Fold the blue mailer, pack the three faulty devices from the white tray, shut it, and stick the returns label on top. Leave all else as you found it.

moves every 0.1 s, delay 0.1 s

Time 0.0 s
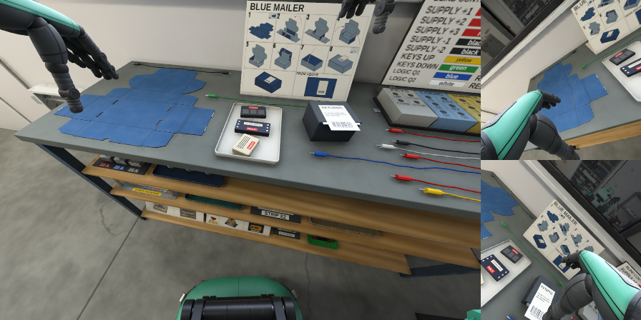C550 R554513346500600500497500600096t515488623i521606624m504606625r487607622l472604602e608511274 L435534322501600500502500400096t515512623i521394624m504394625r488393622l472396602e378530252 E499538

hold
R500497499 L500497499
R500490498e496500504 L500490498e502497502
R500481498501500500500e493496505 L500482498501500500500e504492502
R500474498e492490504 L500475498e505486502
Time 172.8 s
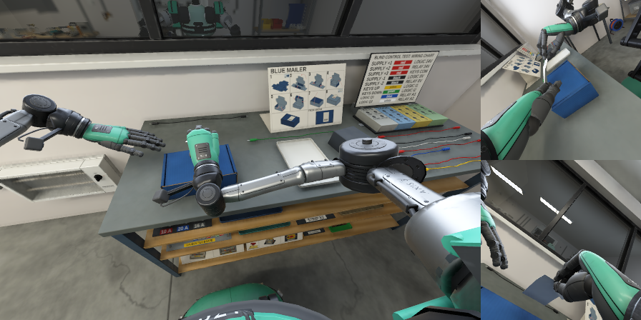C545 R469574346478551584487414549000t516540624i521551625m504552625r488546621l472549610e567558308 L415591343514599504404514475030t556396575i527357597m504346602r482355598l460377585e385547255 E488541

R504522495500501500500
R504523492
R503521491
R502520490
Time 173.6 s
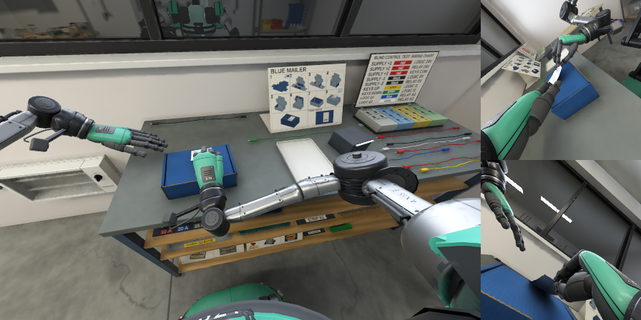C545 R472589340479550584488414549000t516540624i521551625m504552625r488546621l472549610e566565305 L418593343515599504404515475030t556396575i527357597m504346602r482355598l460377585e386548256 E488541

R502511494 L543519511502501495500
R501505497 L540520510502500494500
L532519507502500495500e510511508
L523518504501500495500
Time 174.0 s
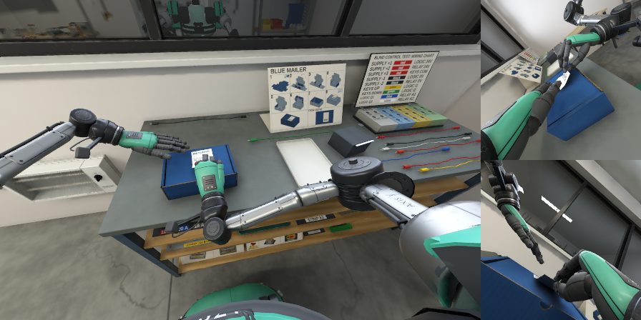C545 R472594338479550584488414549000t516540624i521551625m504552625r488546621l472549610e566568303 L435600348522597505406523476030t556396575i527357597m504346602r482355598l460377585e391554261 E488541

L516516502501500495500
L512516501501500496500
L511515501502500496500
L511515501502500496500
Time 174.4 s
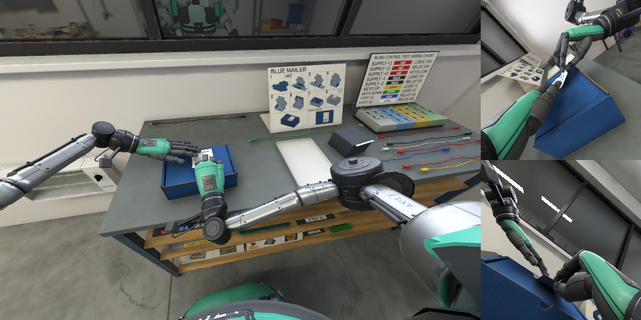C545 R472594338479550584488414549000t516540624i521551625m504552625r488546621l472549610e566568303 L443608349529596507407529477030t556396575i527357597m504346602r482355598l460377585e394558262 E488541

L509514499501500497500
L506512498i500501501
L503510497i500501502r500499499
Li500503504m500502502
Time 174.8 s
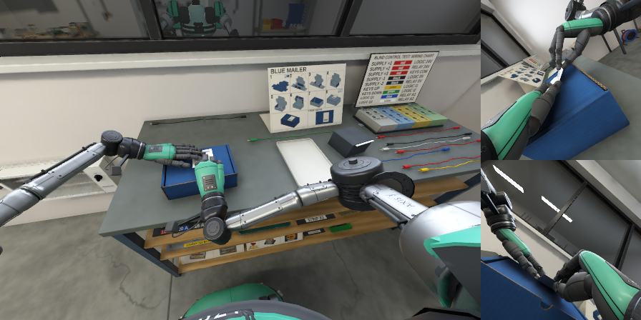C545 R472594338479550584488414549000t516540624i521551625m504552625r488547621l472549610e566568303 L447613350534594509409535477031t556396575i526355594m504345600r482354597l460377585e396562262 E488541

Ri499491497r500498499 Li501503504m501503504r500500499
L501504498i501503504
Li502503504m501504505r500501501
L501504498499501503500i502504505r500502502
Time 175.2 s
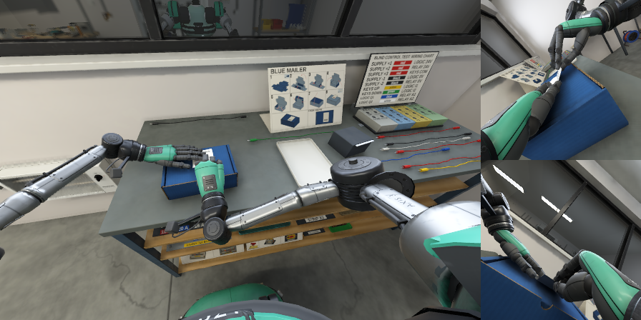C545 R472594338479550584488414549000t516540624i521551626m504552625r488547621l472549610e566568303 L447613349535593509410536477032t556396575i526354593m504344599r482353595l460377585e396563262 E488541

R500499500t501508498i499496499m500498499r500499499 Li502505506m502504505
R500498501t500501500i500501500m500501500r500501500 Li502505506m502505505r500502503
R500498501t500499500l500501500 Li502505506
R500497501t500499499i500502500m500502500r500502500l500502500 Li502505506m502505506r501502503
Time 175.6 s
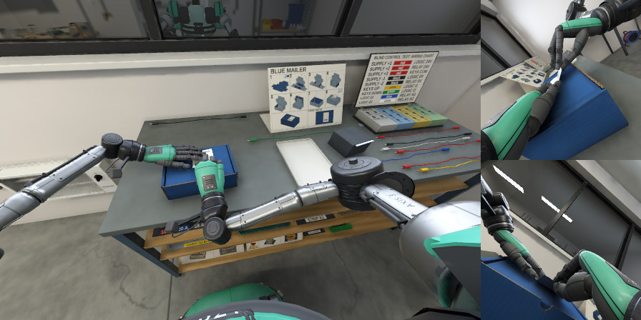C545 R472594338479551584488414549000t515539625i521550626m504552625r488547621l472549610e566568303 L447613349536593509410537477031t556396575i526355595m504345600r482354596l460377585e396563262 E488541

R500497501t500499499i501507502m500503500r500502500l500503500 Li502505506
R500497501t500499499i500507501m500503500r500503500l500504500 Lm502505506r500503503
Rt500494499i500514500m500508500r500511500l499511500
R500498500t500494499i500508499r500511500l500512500 Li502505505r500502502
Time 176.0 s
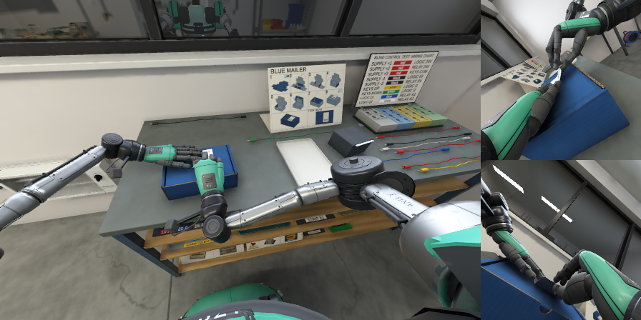C545 R472593338479550584488414549004t515535625i521553626m504555625r488550621l472552610e566568304 L448613349536593509410537477031t556396575i527356596m504345601r483355597l460377585e396563262 E488541

R501499496t500495499i500507499r500509500l500508500 Lm502506506r500502502
R503499489r500505501l501504500
R504499483i500501500e505509494
R505498481e505511492 Li499504505m499506506r499502502
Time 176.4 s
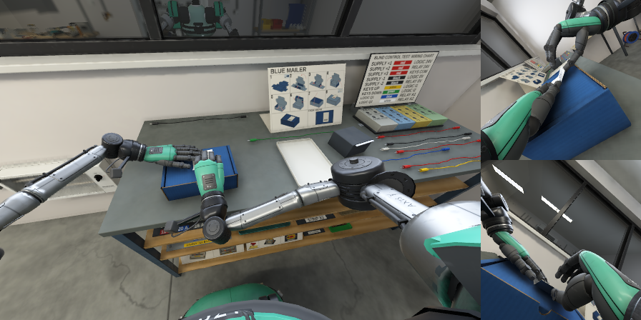C545 R472593337479550584488414549021t515526624i521562626m504561625r488561621l472564610e567568303 L448613349536593509410537478030t556396575i529357597m507346601r483355597l460377585e396563262 E488541

R505497481t500504499
R507496481499499500500t499505499 Lm497506507r498502502
R512497493497497499500t499505500 Li497503503m496507508
R518497515494494498500t500504501 Li496503503m496507508r498502503
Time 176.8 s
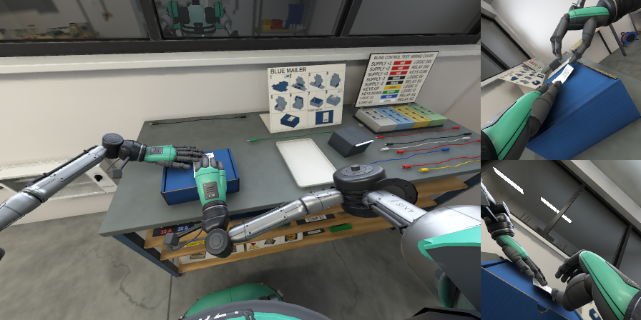C545 R475592330479551584488414549018t515528624i521562626m504562625r488562622l473564610e569571301 L448613349536593509410537479030t556396575i531356597m509346601r483355597l460377585e396563262 E488541

R523495530493493497500 Li495503503m495506507
R524494534492492497500t500501500 Li495504504m494507507r499502502
R522497532492492498500 Lr499501501
R519502528493493498500e530476495 Li497504504m494507507
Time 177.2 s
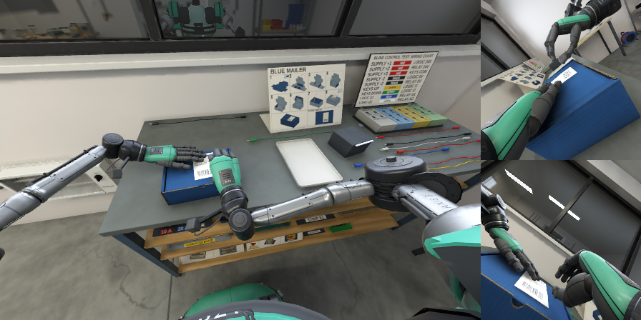C545 R483590338473559576480419555015t515532624i521562626m504562625r488562622l473564610e584563301 L448613349536593509409537479030t556396575i527357597m507346601r482355598l460377585e396563262 E488541

R514508519495495499500e518484496 Lm494507507r500501502
R507513510e507496497 L497506502
R501516504 L498506496m494507508
R499517502 L501506486i498504505r501505504
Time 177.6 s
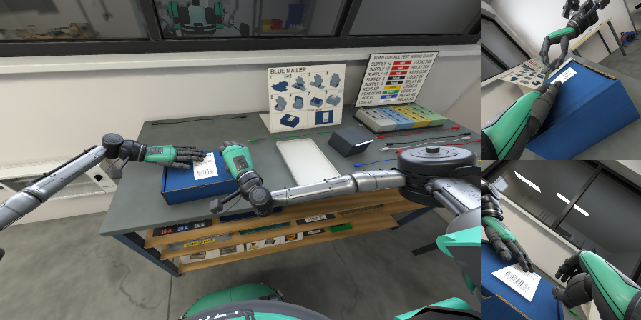C545 R489593346469564570474423559015t515532624i521562626m504562625r488562622l473564610e592556299 L448613349536593509409537479030t556396575i526357597m505346601r482355598l460377585e396563262 E488541

R499512501 L504506476r501502501
R500506500500500499500 L506507471i501504504m499507507r502503502e483496479
L508507470i502504504m501506506r502501500
Rt500494502 L510507471m503506506r502502502
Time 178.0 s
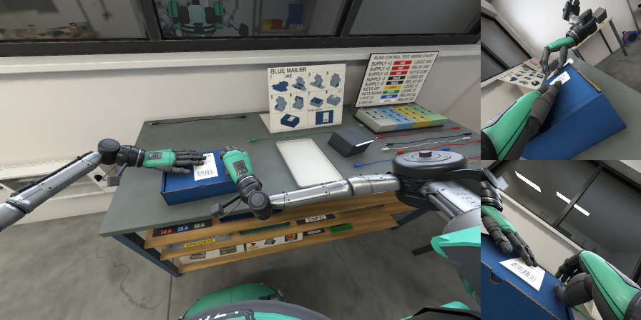C545 R488598346469564570474423559010t515536623i521562626m504562625r488562622l473564610e592558298 L450613342535593510410537477029t556396575i522357597m496347602r481356598l460377585e391563255 E488541

Rt500493502 L514507481i503503504m504506507r502502502
Rt500492502 L519507496499502503500i504503503m506506508r502501502
Rt500491502 L516506510i504502503m507506507
Rt500490503 L506506520i504502502m506506506r501502502
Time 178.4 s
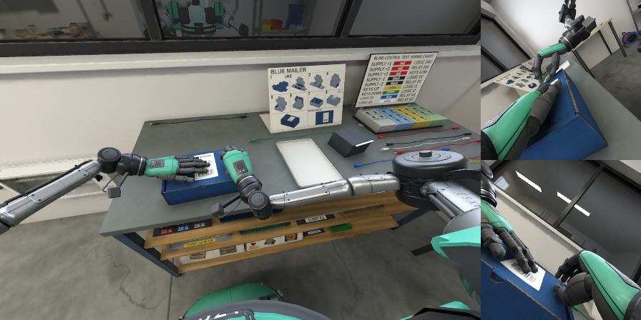C545 R489598347469564570474424559010t515536623i521562626m504562625r488562622l473564610e592558299 L455613335536593510410537476029t556396575i524358598m498347602r483356598l460377585e389563251 E488541

Rt500489503 L498505526m506505506r500501502
L493505529i500502502m503506506r499500501
Rt500488502 L489505528m500506507r498501502
Rt500487502 L485505524i498502502m499506506r498501501e512494519
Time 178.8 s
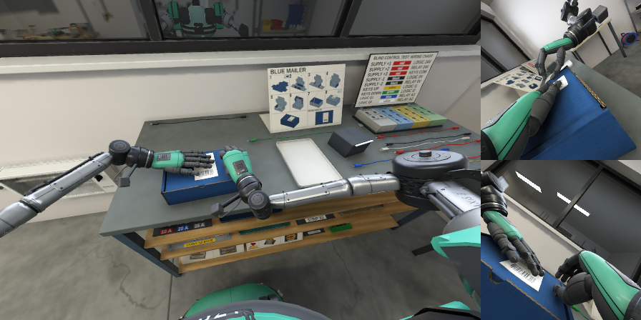C545 R488597347469564570474423559011t515536624i521562626m504562625r488562622l473564610e591558299 L456613344536593510410537479030t556396575i530357597m510346602r484355597l460377585e394565259 E488541

Rt500486502 L479505515i497502502m495507507r498500500
L473505504m494507507r498501501
Rt499485502 L472505494i497503503m493508508r498503502
L476505487i497503504r499503503
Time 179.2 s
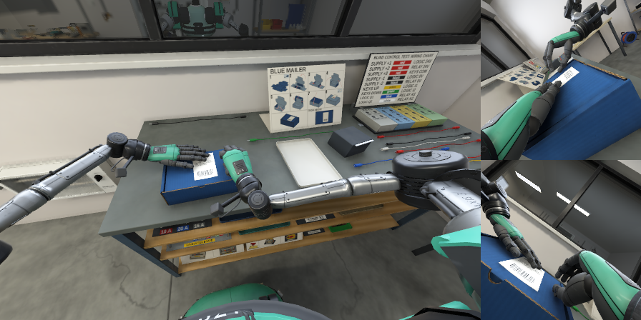C545 R488597346469564570474423559012t516535624i521562626m504562625r488562622l473564610e591558299 L449613350536593509409537479031t556396575i528356596m508345600r482354596l460377585e397563263 E488541

Rt499484503 L484505481m497509509
Rt499484503 L494506475
L502506471m501509509r501502503
Rt499484503 L506506469i502503503m502509510r502503503e484495478
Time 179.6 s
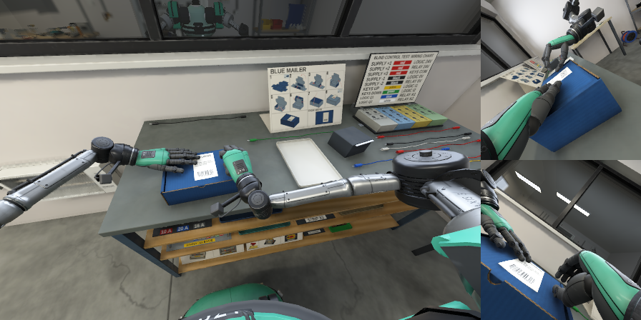C545 R488597346469564570474423558013t516534624i521562626m504562625r488562622l473564610e592558299 L443613344535593510410536477030t556396575i524357597m500346601r480355596l460377585e391563256 E488541

Rt499483503 L506502472m503508509r503503503
Rt499483502 L504495478i503503502m504509510
Rt499483502 L502488484i503502502m504507508r502502502
L501482491i502500500m505505506r500499500
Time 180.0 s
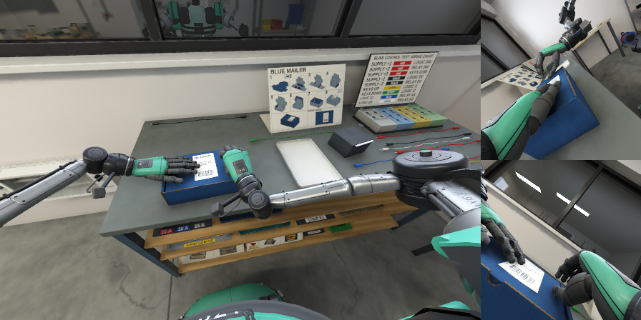C545 R488597347469564570474423558013t515534624i521562626m504562625r488562622l473564610e592558299 L445612333535593510410536476027t556396575i526359599m500349605r483357599l460377585e385561247 E488541

Rt499482502 L500483496i500497498m505501502r499498498
L500490499m502496495
Rt499481502 Li499499498m500494493
Li500499498m499495493r500499499
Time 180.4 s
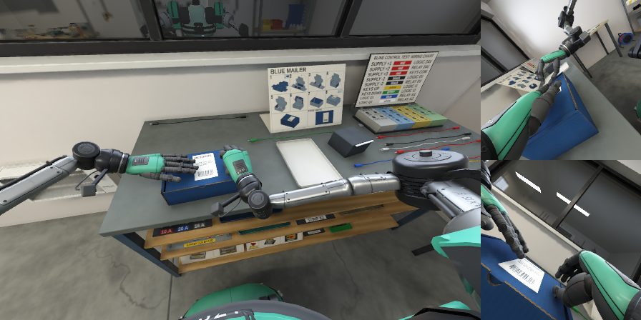C545 R488597347469564570474423558013t515533624i521562626m504562625r488562622l473564610e592558299 L445606331533594509409534477027t556396575i527357597m505352609r482356598l460377585e383558245 E488541

L500500500
L506502499i500498497
Rt499481503 L517505496
L527508494
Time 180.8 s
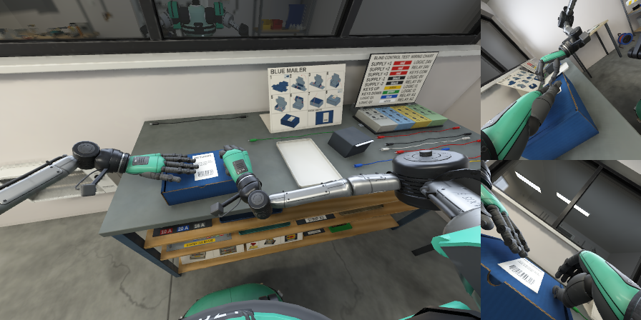C545 R488597347469564570474423558014t515533624i521562626m504562625r488562622l473564610e592558299 L446607330533594508409534477027t556396575i527358599m505350606r482355597l460377585e383558245 E488541

Rt499480503 L531509493
Rt499480502 L525511495500501500500e504504505
R501506499 L515514497e503504504
L502514498
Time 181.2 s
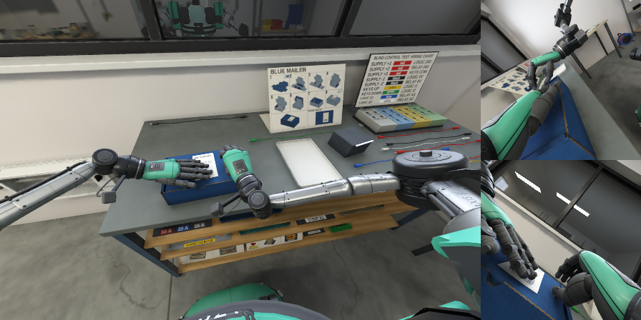C545 R488597347469564570474423558014t515533624i521562626m504562625r488562622l473564610e592558299 L457610328533594508409534478027t556396575i527359600m505350606r482355597l460377585e385560247 E488541

L491511496
L483507495i500498498m500499498
L478505495499500501500i501499498m501503503
L476504495m500501500r500501501
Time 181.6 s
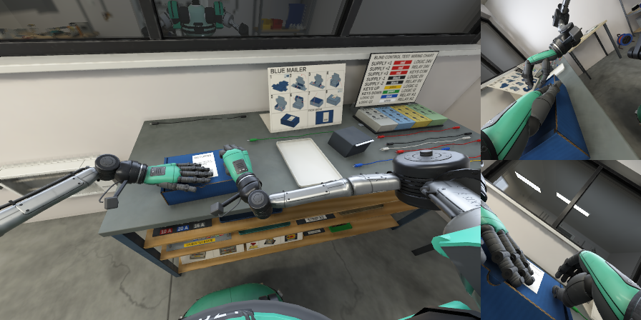C545 R488597347469564570474423558014t516533624i521562626m504562625r488562622l473564610e591558299 L456613326534594509409535478030t556396575i526357597m504345601r482354596l460377585e384561245 E488541

L476504495i500503502m500504503
L481504495i500500498m500501500r500502502
L488504498i500499497m500504503
Li500499497m500501499
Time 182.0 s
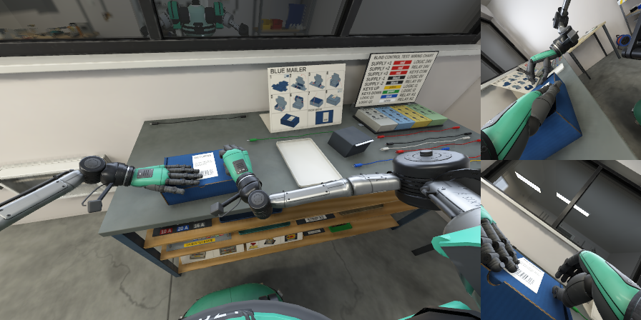C545 R488597347469564570474423558014t515533624i521562626m504562625r488562622l473564610e592558299 L448613325535593509409536478030t556396575i527357598m504346601r482354596l460377585e383560242 E488541

Lm500504502
Rt498480502 Li500502499m500502499
R500500501500500500500 Li500501499m500501498r500503503
Li501497496m500501500r500503504
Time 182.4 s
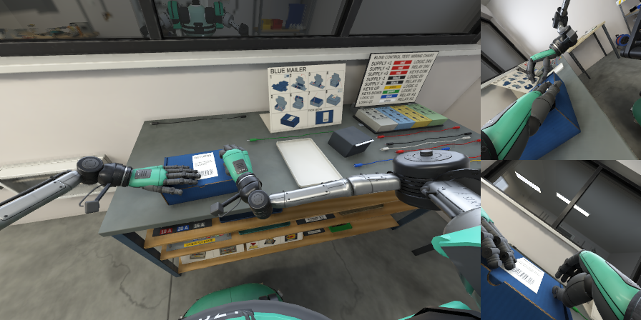C545 R488596346469564570474423558014t515533624i521562626m504562625r488562622l473564610e592558299 L447614324534594508409535478030t556396575i527356595m505345599r483354595l460377585e382560241 E488541

R500502500 Li500500501
Li500499501m500502503
Rt499483501i500502500m500503500r500502500l500502500 Lr499505506
Rt499477500i500508500m500508500r500508500l500508500 L498494499i500501503m499502504
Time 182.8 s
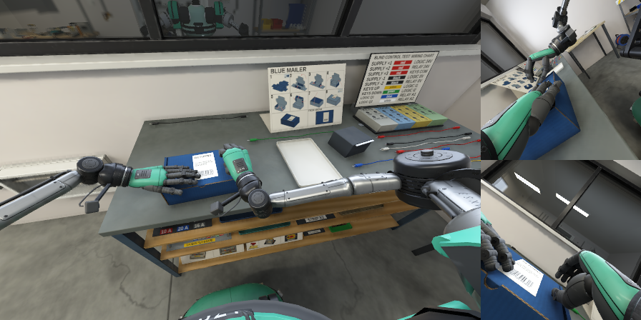C545 R488595347468563571475422558018t515528625i521562626m504562625r488562622l473564610e592558299 L447614324534594508409535478031t556396575i527355594m505345597r483353595l460377585e383560241 E488541

Rt499470499i500513500m500513500r500510500l500513500 L496483499
R501500499498500499500t500463497i500516499m500516500r500516500l500513500 L487473499499500502500m500502504
R502495498t500461497i500512500m500512500l500510499 L475468499499500503500m500502503r500500499
R511488498498500498500t502464497r500508499l500507499 L464468498499500503500m500500502r500498497
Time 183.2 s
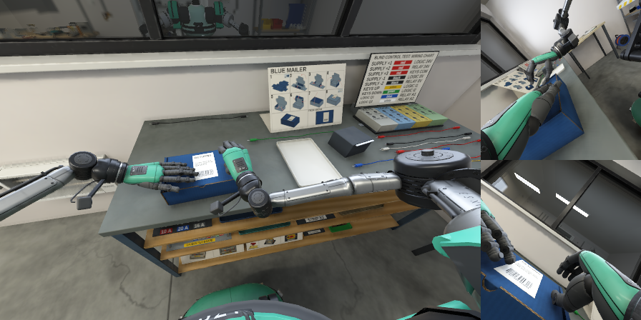C545 R488594347468563571475423558038t515522624i521575625m504575625r488574622l473577610e592557298 L444608324533594508408534478030t556396575i527356597m504347601r482358600l460377585e381557240 E488541

R523483498497500498500t500472496 L457470498498499504500m500499500
R533478500497501498500t500482497l500502500 L454471498498499505500m500499499
R538474501497501499500t501494498r500501500 L454470497498500505500m500498498
R539472501497500499500t501510501 L459473497499501505500m500497497e495483495
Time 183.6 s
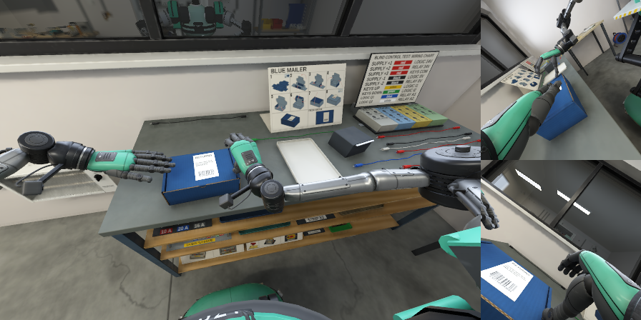C545 R496587346470567568473425561076t517491622i521581626m504581625r488582621l473584609e601551294 L427595323527596507407528477029t556396575i527356597m504348605r482356598l460377585e378550236 E488541

R539472500497500499500t500519503 L465477498499500504500
R535475500497500499500t497518502 L477486499m500498497
R528480501498500499500t497512501 L490494499499500501500m500499499
R518488501 Lm500501501
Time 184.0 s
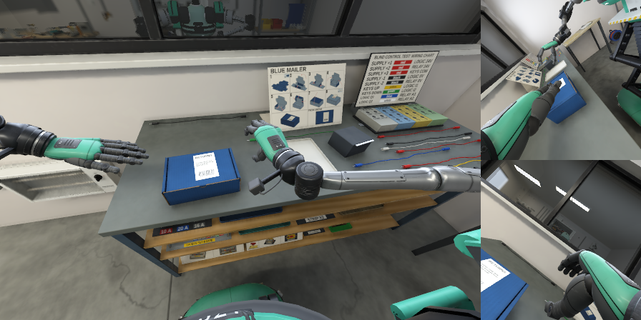C545 R512576346471570565472428564060t517506624i521581626m504581625r488582621l473584609e615541281 L413586322523597506406523477030t556396575i527356597m504346601r482356598l460377585e376545234 E488541

hold
R501499500 Lm500501500
Lm501500500
hold
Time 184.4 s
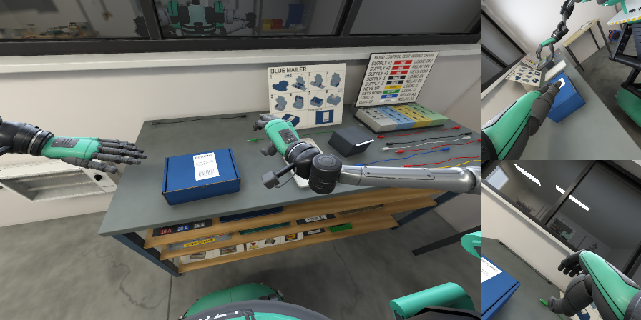C545 R517573347471571565472429565055t515512624i521581626m504581625r488582621l473584609e618539276 L412586322522597505405523477030t556396575i527356597m504347602r482356598l460377585e376545234 E488541

hold
hold
R501501500 Lm499500500
R501501501499500500500
hold
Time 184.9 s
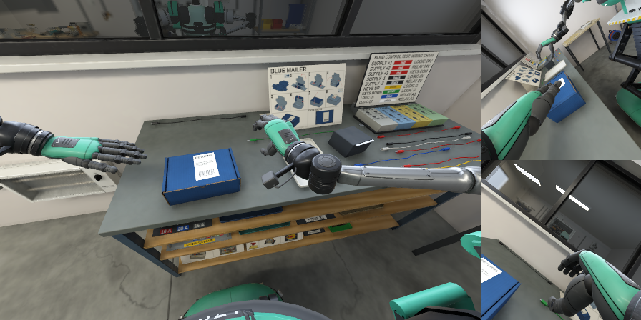C545 R517573347471571565472429565055t515512624i521581626m504581625r488582621l473584609e618539276 L412586322522597505405523477030t556396575i527356597m505346602r482356598l460377585e376545234 E488541

hold
hold
hold
hold
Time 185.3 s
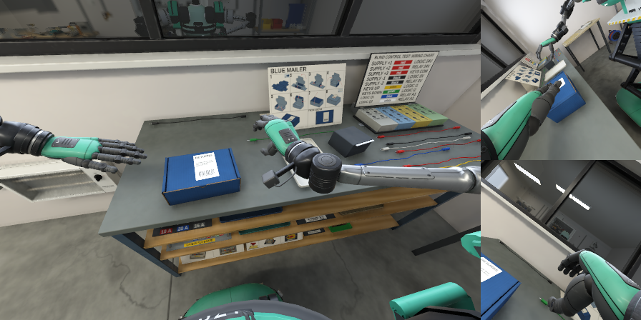C545 R517574347472571564472430565055t515512624i521581626m504581625r488582621l473584609e619539276 L412586322522597505405523477030t556396575i527356597m504346602r482356598l460377585e376545234 E488541

hold
hold
hold
hold
